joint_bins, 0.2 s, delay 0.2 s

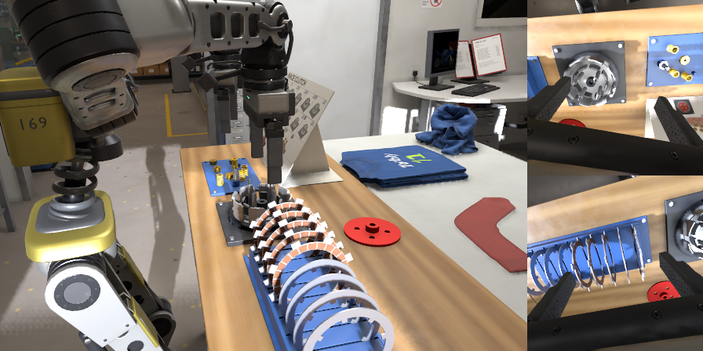R joints 18 112 -2 131 117 -88 46, 278 -341 240, 0 0 -100, 17 99 0, 110. L joints 109 12 -88 107 -71 90 -111, 324 -25 231, 0 0 -100, 45 89 0, 110. Torso joints 435. Base. Camera 39 -914 468, 35 86 -37, 92 -39 -2

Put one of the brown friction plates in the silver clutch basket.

128 128 128 128 128 128 128 255 128 128 128 128 128 128 128 255 128 134 128 129
